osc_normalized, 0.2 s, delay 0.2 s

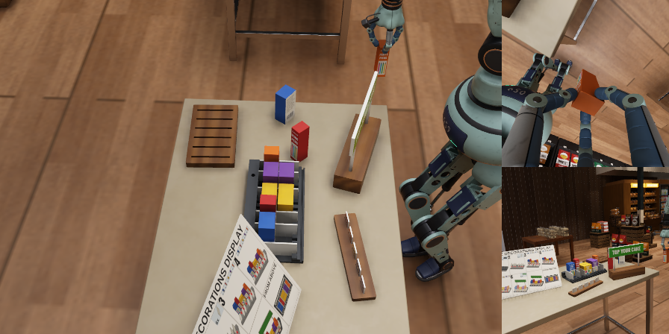R 224 -243 153, 0 0 -100, -24 -97 0, 32, tips 0 -22 146, 21 13 146, -21 13 147. Base. Camera 964 1210 1389, -13 -64 -75, -97 23 -2

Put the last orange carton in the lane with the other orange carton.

[0.000, 0.000, 0.000, 0.000, 0.000, 0.000, 0.77, 0.000, 0.000, 0.000, 0.000, 0.000, 0.000, 0.000, 0.000, 0.000, 0.038, 0.145, -0.103]
